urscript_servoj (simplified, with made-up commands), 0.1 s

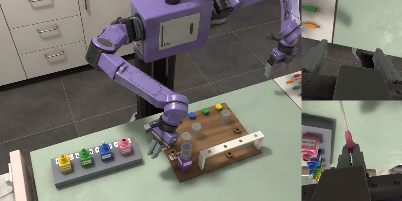R joints 118 39 54 81 -56 -106 -40, 600 -343 975, 8 -43 -90, 95 32 -6, 9. L joints 152 69 31 117 -42 -101 67, 432 339 981, 0 0 -100, 0 -100 0, 94. Torso joints 710. Base. Camera 1214 -630 1971, -62 28 -73, 41 91 0
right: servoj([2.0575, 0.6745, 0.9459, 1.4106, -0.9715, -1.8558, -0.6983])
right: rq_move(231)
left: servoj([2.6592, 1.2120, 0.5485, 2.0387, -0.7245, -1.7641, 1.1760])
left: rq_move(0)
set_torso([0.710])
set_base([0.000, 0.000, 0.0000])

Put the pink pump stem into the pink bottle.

right: servoj([2.2459, 0.5889, 0.7608, 1.6051, -1.0235, -2.0917, -0.3636])
right: rq_move(255)
set_base([0.000, 0.000, -0.0006])
